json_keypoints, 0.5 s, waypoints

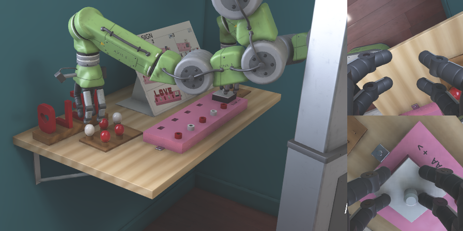R 513 -277 76, -5 -6 -100, -88 48 1, 31, tips 18 -24 146, 18 23 147, -18 23 147, -18 -26 146. L 404 405 176, 0 0 -100, 98 -22 0, 29, tips 18 23 147, 18 -23 147, -18 -23 147, -18 23 147. Base. Camera -691 1073 732, 68 -61 -40, -65 -76 4
{"right": {"points": [518.7, -270.4, 196.1, 535.2, -289.7, 76.1, 490.6, -265.2, 76.8], "thumb": [18.3, -23.5, 146.2], "index": [18.4, 23.5, 146.7], "middle": [-18.4, 23.1, 146.6], "ring": [-18.4, -26.3, 146.1]}, "left": {"points": [404.0, 404.7, 296.3, 428.3, 399.1, 176.3, 380.2, 410.0, 176.2], "thumb": [18.4, 22.6, 146.8], "index": [18.4, -22.8, 146.8], "middle": [-18.4, -22.8, 146.8], "ring": [-18.4, 22.8, 146.8]}, "base": [0.0, 0.0, 0.000]}

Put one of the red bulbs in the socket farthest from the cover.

{"right": {"points": [489.0, -307.3, 252.1, 503.2, -328.6, 132.2, 465.0, -296.7, 132.4], "thumb": [18.3, -23.5, 146.3], "index": [18.4, 22.3, 146.7], "middle": [-18.4, 23.5, 146.4], "ring": [-18.4, -23.8, 146.4]}, "left": {"points": [440.3, 350.4, 272.8, 460.5, 359.6, 152.8, 419.5, 340.7, 152.9], "thumb": [18.4, 20.6, 146.8], "index": [18.4, -20.8, 146.8], "middle": [-18.4, -20.8, 146.8], "ring": [-18.4, 20.9, 146.8]}, "base": [-0.1, -0.1, 0.000]}
